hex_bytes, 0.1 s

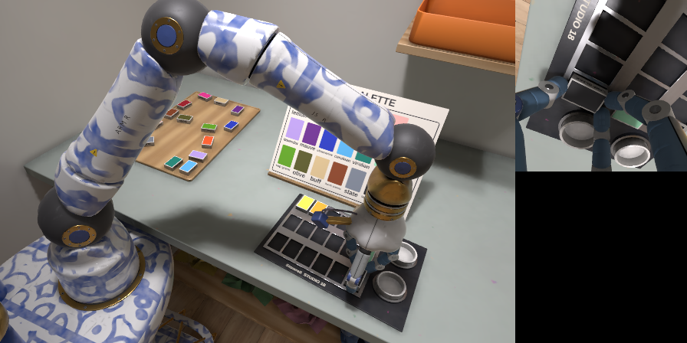R 203 512 359, 1 100 0, 54 0 84, 31, tips 0 -46 147, 10 7 146, -10 7 147. Base. Camera 540, 2 64 77, 100 -4 0

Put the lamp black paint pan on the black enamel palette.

7FF80180B800800800E38800800800800800800800800800800800800
